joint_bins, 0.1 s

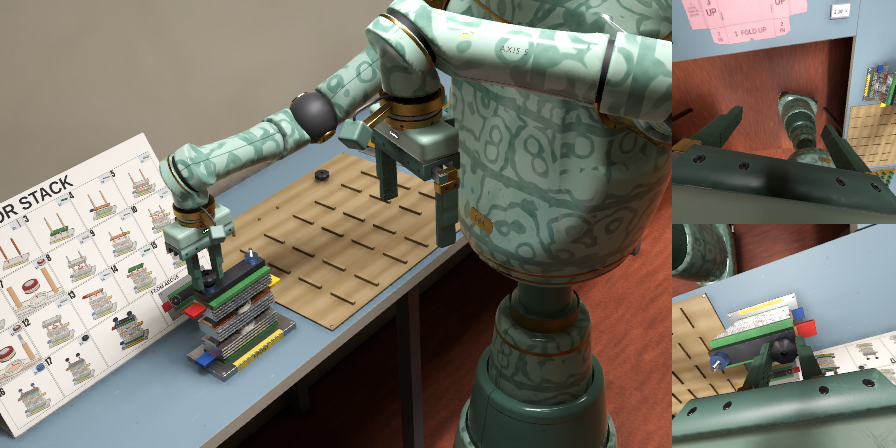R joints 51 20 -38 65 83 -123 -42, 550 -238 184, 0 0 -100, 96 29 0, 32. L joints 132 47 -110 99 158 -119 89, 428 255 526, 0 0 -100, 0 -100 0, 110. Torso joints 473. Base. Camera 880 987 1068, -36 -76 -54, -88 47 -8

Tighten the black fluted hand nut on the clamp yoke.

128 126 129 126 126 125 172 53 128 128 128 128 128 128 128 255 128 128 128 128
